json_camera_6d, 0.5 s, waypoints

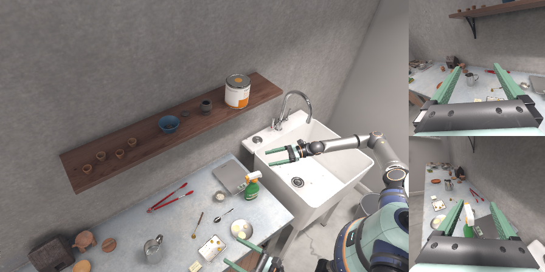R 322 111 1378, -96 23 13, -8 -73 68, 64. L 104 408 989, -83 -33 46, 56 -60 57, 80. Camera 1384, -1 -69 -72
{"right": {"position": [0.322, 0.111, 1.378], "rotation": [-0.251, -0.648, -0.719, -0.083, -0.726, 0.683], "gripper": 0.064}, "left": {"position": [0.104, 0.408, 0.989], "rotation": [-0.087, -0.727, -0.681, 0.557, -0.602, 0.572], "gripper": 0.080}}

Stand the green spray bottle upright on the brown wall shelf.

{"right": {"position": [0.326, 0.126, 1.397], "rotation": [-0.254, -0.635, -0.730, -0.147, -0.720, 0.678], "gripper": 0.064}, "left": {"position": [0.104, 0.408, 0.989], "rotation": [-0.087, -0.727, -0.681, 0.557, -0.602, 0.572], "gripper": 0.080}}
